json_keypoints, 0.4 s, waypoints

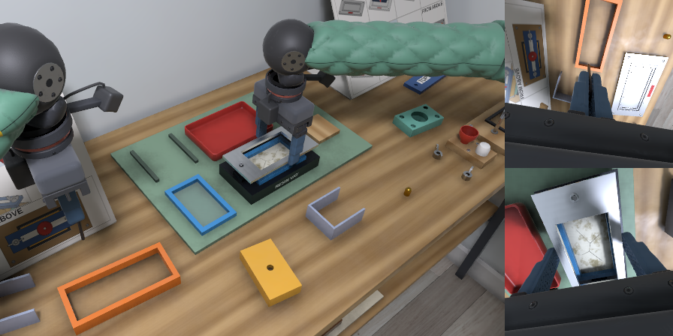R 772 -238 71, 0 0 -100, -100 -1 0, 83. L 727 162 199, -1 -5 -100, -99 12 1, 4. Base. Camera 302 246 667, 53 -48 -70, -63 -78 6
{"right": {"points": [772.1, -238.5, 191.0, 824.1, -237.9, 71.1, 720.7, -238.6, 70.8]}, "left": {"points": [728.5, 167.3, 318.4, 715.3, 163.1, 198.6, 738.7, 160.2, 198.5]}, "base": [0.0, 0.0, 0.000]}

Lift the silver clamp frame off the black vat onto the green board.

{"right": {"points": [774.9, -256.0, 206.4, 820.5, -255.5, 86.6, 730.2, -256.1, 86.3]}, "left": {"points": [728.5, 167.3, 318.3, 717.1, 163.1, 198.5, 736.9, 160.6, 198.3]}}
